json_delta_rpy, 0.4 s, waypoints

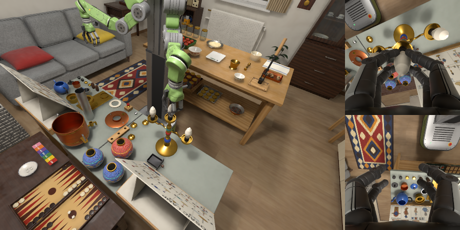R 185 -482 282, 0 0 -100, -8 100 0, 65, tips 18 -40 146, 18 40 146, -18 40 146, -18 -40 146. L 452 474 334, -1 -3 -100, 40 92 -3, 9, tips 19 12 145, 18 -13 145, -18 -13 145, -18 13 145. Base. Camera 939 749 883, -61 -33 -72, -56 82 10

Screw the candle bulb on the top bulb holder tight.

{"right": {"position": {"x": 0.5, "y": 0.1, "z": 0.1}, "grip": 0.52, "thumb": {"thumb_x": 0.0, "thumb_y": -0.1, "thumb_z": 0.0}, "index": {"index_x": 0.0, "index_y": 0.3, "index_z": 0.0}, "middle": {"middle_x": 0.0, "middle_y": 0.3, "middle_z": 0.0}, "ring": {"ring_x": 0.0, "ring_y": 0.1, "ring_z": 0.0}}, "left": {"position": {"x": 0.6, "y": 0.0, "z": 0.0}, "rotation": {"roll": 0.1, "pitch": -0.1, "yaw": -53.9}, "grip": 0.00, "thumb": {"thumb_x": -1.1, "thumb_y": -7.0, "thumb_z": -2.6}, "index": {"index_x": 1.0, "index_y": 14.0, "index_z": -6.0}, "middle": {"middle_x": 1.0, "middle_y": 12.9, "middle_z": -5.0}, "ring": {"ring_x": 1.0, "ring_y": -13.0, "ring_z": -4.9}}, "base": {"forward": 0.1, "left": 0.0, "turn_left": 0.0}}
